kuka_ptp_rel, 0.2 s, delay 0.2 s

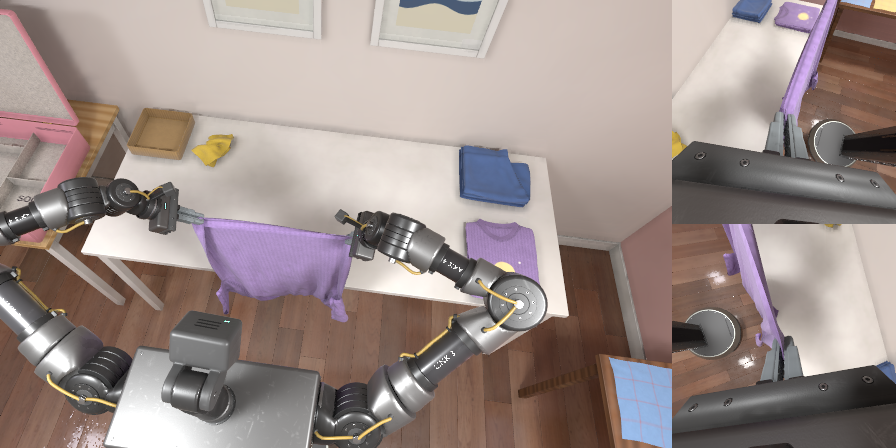R joints 132 46 -108 124 -59 16 -93, 495 -203 1359, 30 35 -89, 95 -9 29, 4. L joints 135 55 -124 122 -35 21 -93, 497 202 1358, 25 -63 -73, -97 -18 -17, 4. Torso joints 938. Base. Camera -8 -193 2344, 48 3 -88, 13 -99 4

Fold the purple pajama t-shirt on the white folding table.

R: PTP_REL {A1 -0.39, A2 -0.26, A3 -0.17, A4 -0.68, A5 0.11, A6 -0.05, A7 -0.48}
R: GRIP(5.2)
L: PTP_REL {A1 -0.35, A2 -0.29, A3 -0.07, A4 -0.58, A5 0.15, A6 0.17, A7 -0.24}
L: GRIP(0.0)
